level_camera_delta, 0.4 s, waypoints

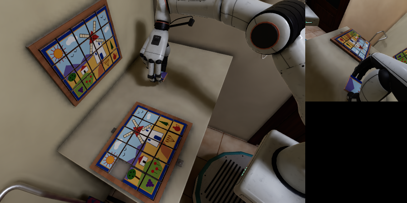R -3 534 571, 1 100 0, -44 1 -90, 50, tips 21 32 176, 33 103 178, 9 103 177, -14 60 79, -31 60 72. Base. Camera 1437, -6 79 60, 100 8 0

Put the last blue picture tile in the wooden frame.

R450499364500501500485t501517496i499491499m500492498r500500500l501500500 B500500500
